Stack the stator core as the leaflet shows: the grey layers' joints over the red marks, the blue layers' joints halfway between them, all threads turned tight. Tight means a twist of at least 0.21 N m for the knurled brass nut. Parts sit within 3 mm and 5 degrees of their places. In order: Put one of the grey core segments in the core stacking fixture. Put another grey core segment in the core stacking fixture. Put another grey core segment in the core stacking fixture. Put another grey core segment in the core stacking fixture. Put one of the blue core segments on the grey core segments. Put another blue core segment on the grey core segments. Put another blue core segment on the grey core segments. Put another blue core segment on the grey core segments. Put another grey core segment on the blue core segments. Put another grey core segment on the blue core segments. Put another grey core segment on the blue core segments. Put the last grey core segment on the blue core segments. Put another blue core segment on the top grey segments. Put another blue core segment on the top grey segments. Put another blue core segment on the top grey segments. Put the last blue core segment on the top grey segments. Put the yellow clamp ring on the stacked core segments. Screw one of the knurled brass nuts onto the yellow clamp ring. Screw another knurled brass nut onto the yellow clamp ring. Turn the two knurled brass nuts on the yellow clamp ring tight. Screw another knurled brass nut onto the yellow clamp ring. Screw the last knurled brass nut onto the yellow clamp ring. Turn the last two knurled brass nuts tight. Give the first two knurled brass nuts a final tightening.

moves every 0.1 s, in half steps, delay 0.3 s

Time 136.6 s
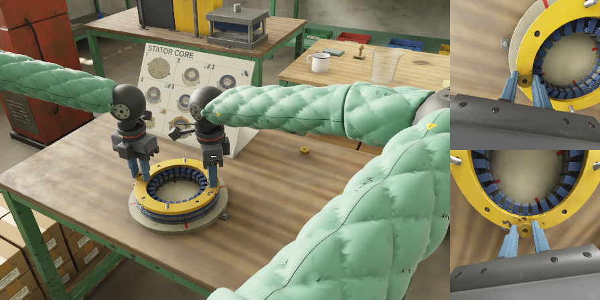C534 R484650440500600499496501600025e573563356 L437650447500600500584500445025e316558443

R500500500500538500500e492502510 L501496498500538500500
R500500500500538500500 L501496498500538500500
R500500500500538500500 L501496498500538500500
R500500500501556498500 L501496498500556500500
R500500500501586498500e490496509 L501496498500586500500e507506505
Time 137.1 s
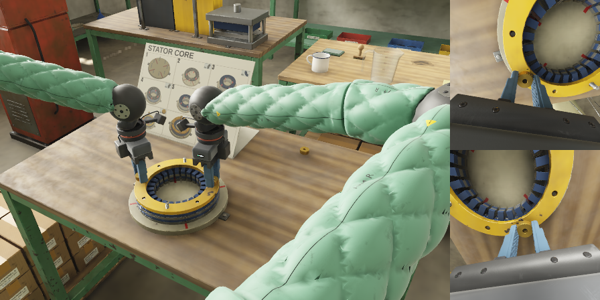C534 R484650440500600499541501591025e573562356 L437650447500600500551500414025e316559443

R500500500500606500500 L501496498500606500500
R500500500502614501500e491492507 L501496498500614500500e513504505
R502500501502614501500 L501496498500614500500
R502500501500616500500 L501496498500614500500
R502500501501616498500e490492509 L501496498500614500500e508510506
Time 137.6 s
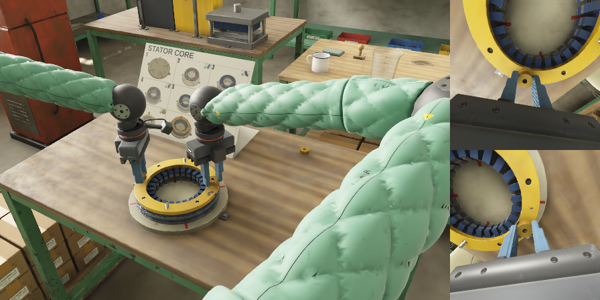C534 R485650440500600499590501545025e572559356 L437650447500600500484500401025e316560443

R502500501503614499500 L501496498500612500500
R502500501503612499500e488488508 L501496498500612500500e507506505
R502500501500614500500 L501496498500614500500
R502500501500614500500 L503496499502614501500e507506505
R503500499501616498500 L503496499500614500500
